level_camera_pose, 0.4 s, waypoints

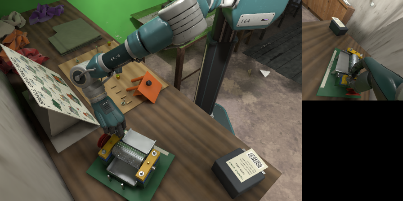R -129 627 392, -2 100 -4, 66 -2 -75, 7, tips 15 34 124, 23 54 125, 6 58 125, -10 43 56, -22 42 51. Base. Camera 1556, -1 77 64, 100 2 0
R468657348498600496566498425007t500500500i500500500m500500500r500500500l500500500 B500500500

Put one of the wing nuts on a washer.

R468657347498600495566498425000t501509497i499497499m499494498
